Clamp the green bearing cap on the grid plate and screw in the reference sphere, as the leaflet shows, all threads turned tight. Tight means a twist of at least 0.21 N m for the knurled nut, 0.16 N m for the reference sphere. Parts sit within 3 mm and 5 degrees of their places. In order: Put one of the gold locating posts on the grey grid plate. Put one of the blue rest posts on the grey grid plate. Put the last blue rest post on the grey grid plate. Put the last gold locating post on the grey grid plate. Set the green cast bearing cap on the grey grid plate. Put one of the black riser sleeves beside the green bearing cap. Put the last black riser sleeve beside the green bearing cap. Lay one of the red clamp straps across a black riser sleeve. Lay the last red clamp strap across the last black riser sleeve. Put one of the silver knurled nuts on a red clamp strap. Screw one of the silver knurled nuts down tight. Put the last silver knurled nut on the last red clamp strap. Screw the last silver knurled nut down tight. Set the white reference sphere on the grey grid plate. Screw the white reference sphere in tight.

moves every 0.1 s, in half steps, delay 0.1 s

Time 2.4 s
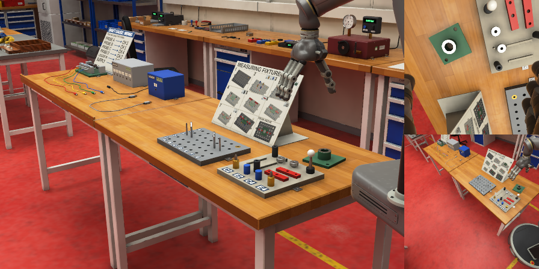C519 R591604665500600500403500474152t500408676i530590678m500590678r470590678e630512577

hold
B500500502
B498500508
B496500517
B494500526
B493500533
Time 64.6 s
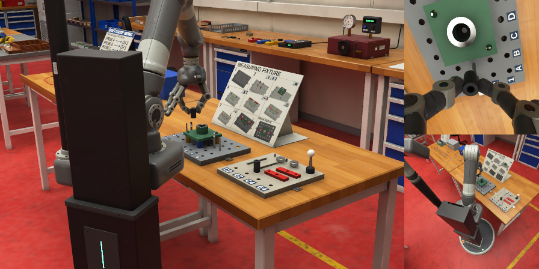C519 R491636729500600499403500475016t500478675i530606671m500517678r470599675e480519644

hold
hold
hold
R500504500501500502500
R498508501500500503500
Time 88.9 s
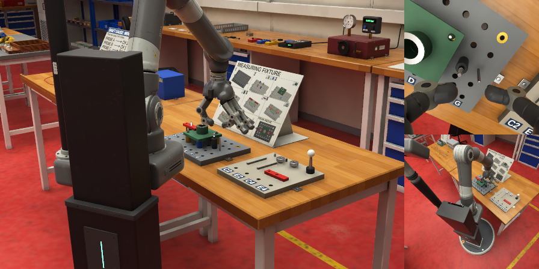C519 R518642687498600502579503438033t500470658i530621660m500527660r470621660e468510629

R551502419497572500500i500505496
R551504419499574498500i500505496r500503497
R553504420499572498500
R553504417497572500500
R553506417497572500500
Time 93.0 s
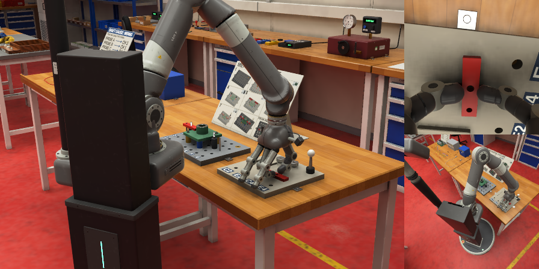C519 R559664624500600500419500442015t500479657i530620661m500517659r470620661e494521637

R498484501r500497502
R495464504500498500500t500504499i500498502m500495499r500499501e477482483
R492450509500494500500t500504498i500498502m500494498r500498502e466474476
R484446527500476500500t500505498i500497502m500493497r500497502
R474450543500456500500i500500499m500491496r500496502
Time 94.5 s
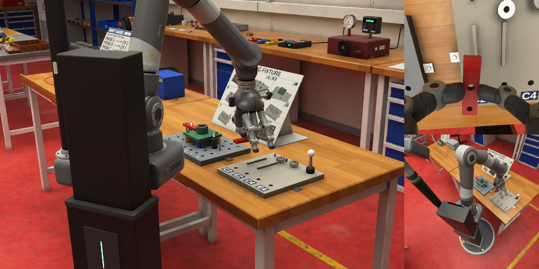C519 R537642658500600500549500413014t500480659i530606670m500517661r470607670e472508622

R458494562501416502500i500496502m500483490r500496502
R460496564501416502500
R460498564500416500500t500512493i500496502m500481489r500496502
R458498565500416500500
R458500565501418502500t500513492i500497502m500480488r500497502
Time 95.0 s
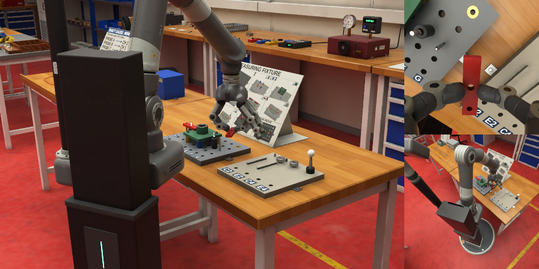C519 R526641676501600500597499477014t500480659i530602673m500517661r470602673e470508624

R458502562501420502500
R460504558501428502500t500514491i500496502m500479487r500496502
R466506553500442500500
R476510536500464500500
R486510523501482502500i500498501r500498501
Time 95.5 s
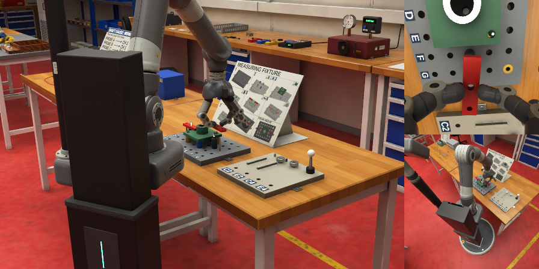C519 R514642694500600500587500549014t500480659i530597675m500517661r470597676e471511631

R494506511501492502500
hold
hold
hold
hold
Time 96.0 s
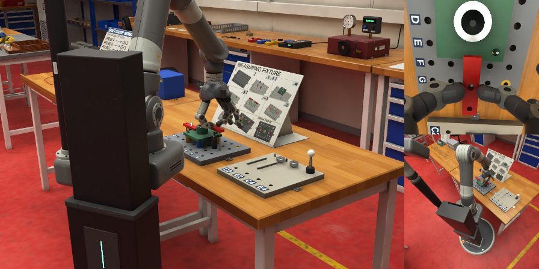C519 R513644696500600500584500554014t500480659i530595676m500517661r470595676e471511632

R499502498503502500500
R496506498
R497510500
R500518500
R500522500
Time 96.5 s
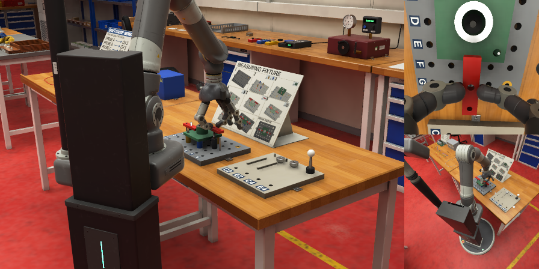C519 R512646696499600501584500553014t500480659i530595676m500517661r470595676e472512633

R499524498
R499520498
R500516500
R500510500
R500508500
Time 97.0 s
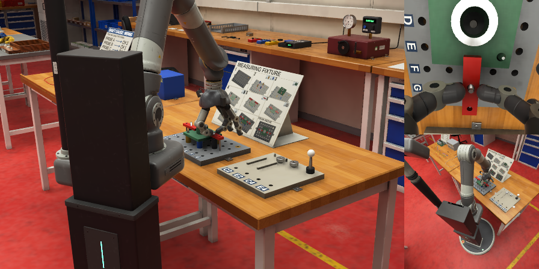C519 R512651695499600501585500553014t500480659i530595676m500517661r470595676e473513636

R500504500
hold
hold
R500500500t500511493m500483491
Rt500505502i500504498m500490499r500504498
Rt500482518i500514492m500516517r500514492
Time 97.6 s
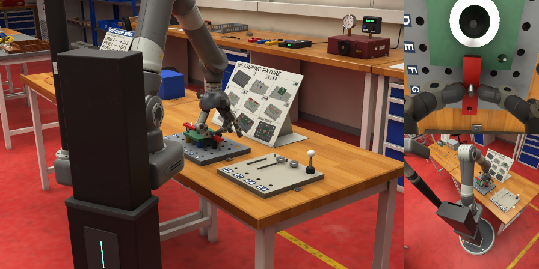C519 R512652695499600501585500553014t500480659i530595676m500517661r470595676e473514637

Rt500451521i500519489m500553521r500521487
Rt500436514i500520487m500569514r500521486
Rt500445501i500516489m500551501r500515489
Rt500469496i500511491r500510492
Rt500486496m500511497
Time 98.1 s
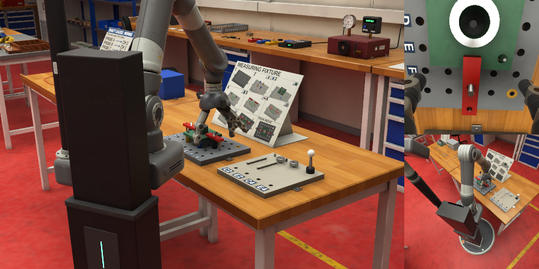C519 R512652695499600501585500553148t500413678i530623659m500584680r470622659e473514637

Rt500494498
R500498500t500501499m500498499
R500492500t500510499m500490499
R500484500m500490499
R502470499t500510499m500490499
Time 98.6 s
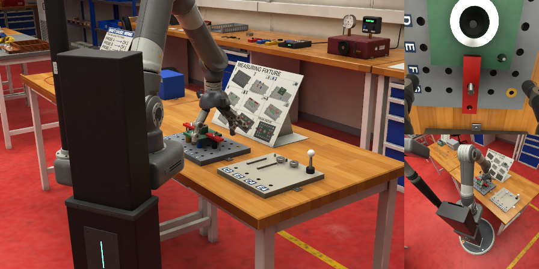C519 R512651696499600501585500553139t500417677i530622660m500579678r470624657e473513636

R505460496t500508499m500489500
R521466485500494500500t500508500m500488500
R539480469500488500500t500507500m500488500
R562488452500480500500t500507500m500488500
R578490438497472500500t500507500m500488500
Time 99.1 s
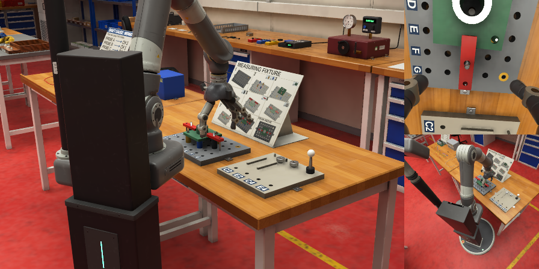C519 R521643689500600502579499561110t500428676i530622660m500562678r470625657e473511629

R590494430497466500500t500508499m500488500
R595498429500464500500t500508499m500488500
R593500428500462500500t500509500m500488500
R593500428499462498500t500509500m500488500
R592502429499462498500t500510500m500490500
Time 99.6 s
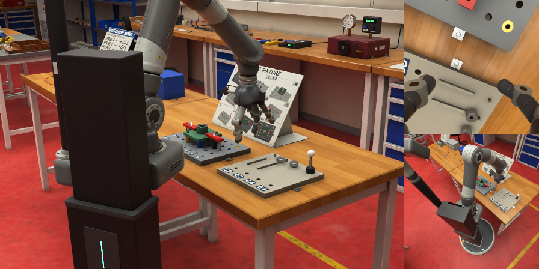C519 R546642669499600501553500585081t500440676i530622660m500544678r470625657e483512625

R592504429499464498500t500510500m500495500
R593508428499464498500t500510500m500497500
R592512429499464498500t500512500m500498500
R580516437499470498500t500512500
R566518448499478498500t500502499m500495499
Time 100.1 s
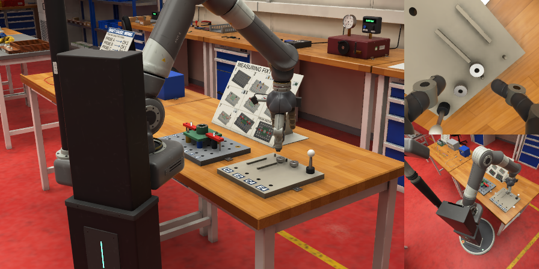C519 R569645651499600500524500597061t500453676i530622660m500538678r470625657e495515622

R545518467500486497500t500507499i500500499m500486497r500495504
R524518482t500502500i500503497m500498500r500500499
R508512493t500510499i500501499m500492498r500497503
R502502499500500500500t500502500i500505496m500508501r500503498
Rm500507501
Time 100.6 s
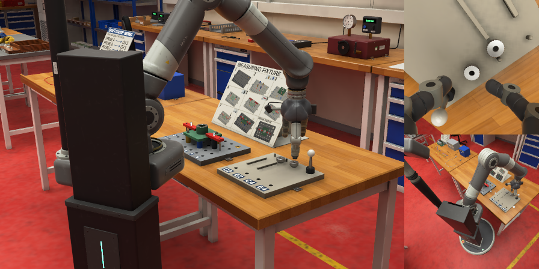C519 R578649645500600500516500599043t500463675i530620661m500529676r470623658e503519621

hold
R500504500t500503501i500503497m500497501
R500518500m500496501
R500534500499500498500t500504500m500495500
R501542502t500505500m500495500
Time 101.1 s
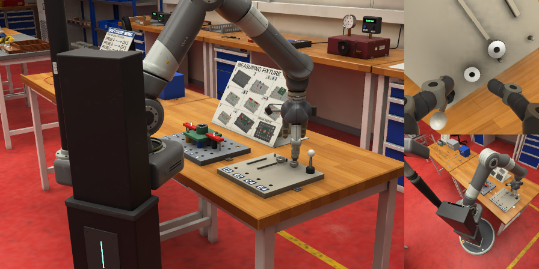C519 R578653645500600500516500599044t500464676i530621660m500532678r470625657e505521622

R500540503t500505500m500494500
R499532498t500505500m500495500
R499520498t500505500m500495500
R500508500t500505500m500495500
Rt500505500m500495500
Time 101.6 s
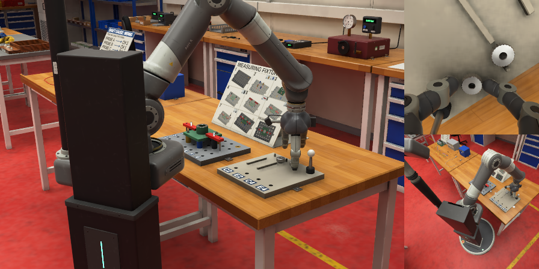C519 R578660645500600500516500599030t500471676i530621660m500524678r470625657e508524624

Rt500505500m500494500
Rt500502499m500495498
Rt500508497i500501499m500487495r500497503
Rt500513495i500497503m500479491r500493506
R500492500t500515495i500493505m500477491r500491508
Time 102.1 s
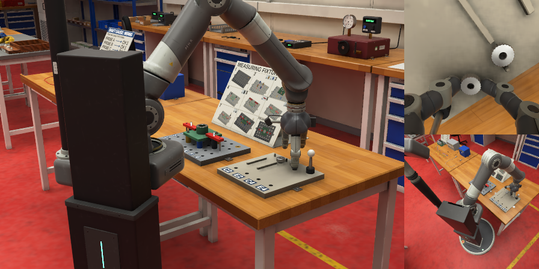C519 R578660645500600500516500599024t500474675i530619662m500521678r470622660e508524623

R498482501t500515495i500492506r500492506
R494466505500498500500i500492506r500492506
R488452510500494500500i500492505r500494504
R469446529500480500500i500494504r500498501
R451450547500466500500
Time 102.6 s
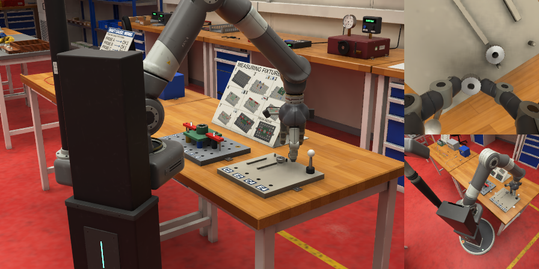C519 R576651647501600500512500599023t500474675i530608670m500521678r470607671e504520622

R437460562500450500500i500495503r500503498
R431468567498440501500i500496502
R430474568498436501500
R428478570498434501500i500498501
R427482568501434502500i500497502r500503498
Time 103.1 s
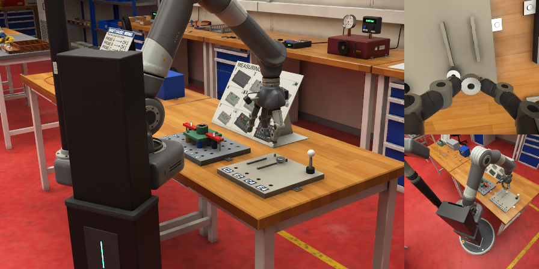C519 R558642664501600500460501592023t500474675i530602673m500521678r470605672e492514621

R427484568501434502500
R430486568500432500500
R430490568498432501500i500500499
R430490568498432501500
R430490568501432502500i500500499
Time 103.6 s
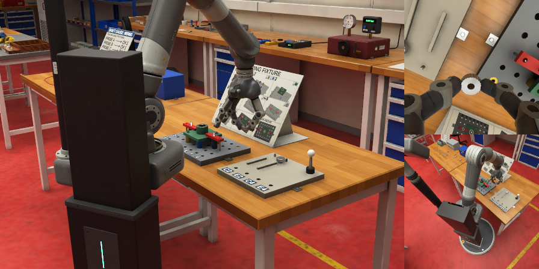C519 R536638685501600499409501541023t500474675i530599674m500521678r470605672e485512623

R430492568501432502500i500496502
R430496568500432500500
R428498570500432500500
R427498568501434502500
R430498568501434502500
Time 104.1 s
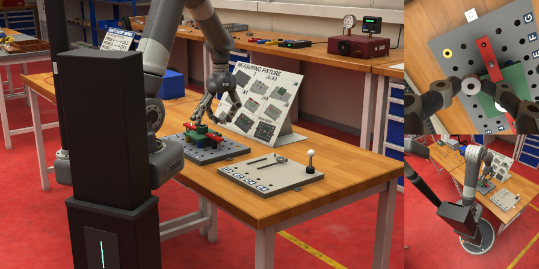C519 R516637704501600500403500477023t500474675i530596676m500521678r470605672e484513628

R430500568501434502500
R427504571501434502500
R427506568500436500500
R433510563500446500500
R443512554501458502500
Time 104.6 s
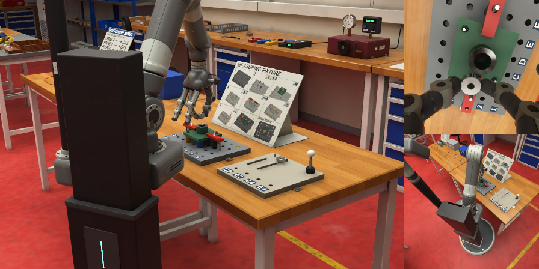C519 R496638723500600499434500425023t500474675i530596676m500521678r470605672e485518639

R463514537503474500500
R479516521503488500500
R489510509
hold
hold
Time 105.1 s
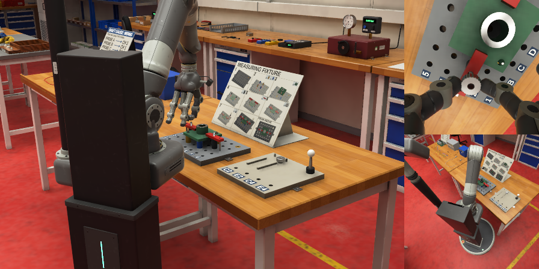C519 R490641729500600500444500417023t500474675i530596676m500521678r470605672e486521644

hold
R500502500
R500506500
R500512500
R500518500
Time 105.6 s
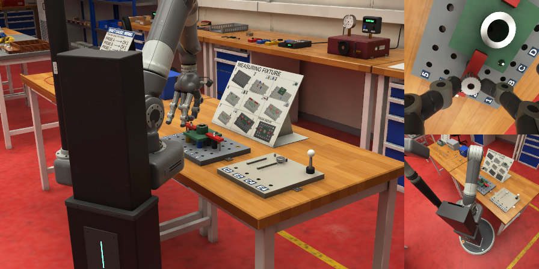C519 R490642729500600500444500417023t500474675i530596676m500521678r470605672e486522645

R500520500
R500516500
R500508500
hold
hold
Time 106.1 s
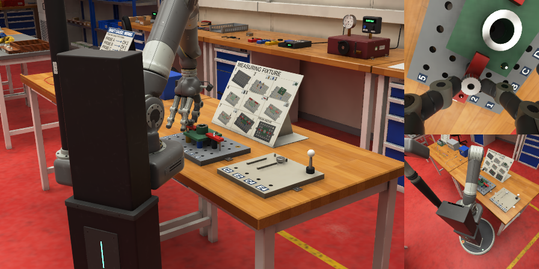C519 R490646729500600501444500417023t500474675i530596676m500521678r470605672e487523646

R502500499499544498500
R502498499499590498500
R502498499500604500500
R502498499500604500500t500514495i500499500m500479492
R502498499500606500500
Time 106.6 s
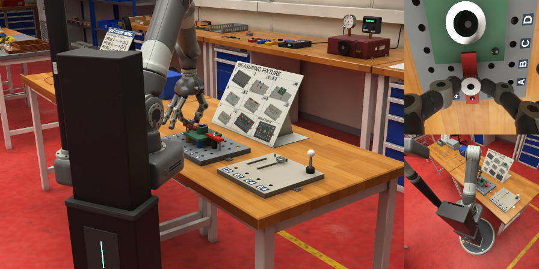C519 R490646729500600500406500466023t500474675i530595676m500521678r470605672e483522647

R502498499500606500500
R502498499500606500500
R502498499500606500500
R502498499500606500500
R502498499500606500500
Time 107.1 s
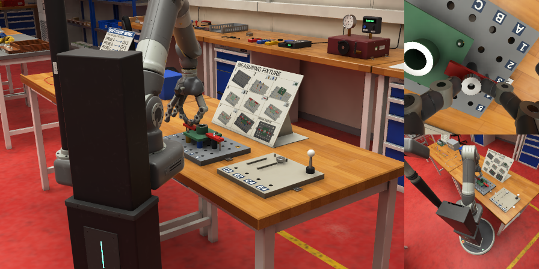C519 R491646730500600500428500570023t500475675i530594676m500521678r470605672e475521649

R502498499500606500500
R500498500500604500500
R500498500499604498500
R502498499499604498500
R502498499500606500500
